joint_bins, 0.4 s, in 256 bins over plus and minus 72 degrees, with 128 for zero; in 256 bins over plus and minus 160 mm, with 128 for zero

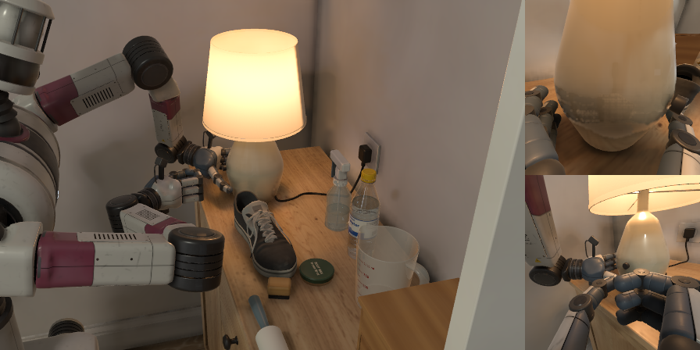R joints 101 5 71 118 -20 74 12, 543 200 926, 74 67 -3, 67 -74 0, 0, tips 0 0 145, 23 11 108, 0 11 108, -23 11 108. L joints 135 5 -25 107 125 -94 -70, 690 259 871, 75 -64 -15, -65 -76 0, 126, tips 0 87 138, 23 -91 135, 0 -85 140, -23 -84 141. Torso joints 101. Camera 385 -1031 1617, 23 84 -49, 96 -26 0

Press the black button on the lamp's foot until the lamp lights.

128 128 128 128 128 127 128 0 128 128 128 128 128 128 128 128 128 128 128 128 135 135 118 143 117 121 121 255 128 128 129 128 132 131 128 128 128 128 128 128 128
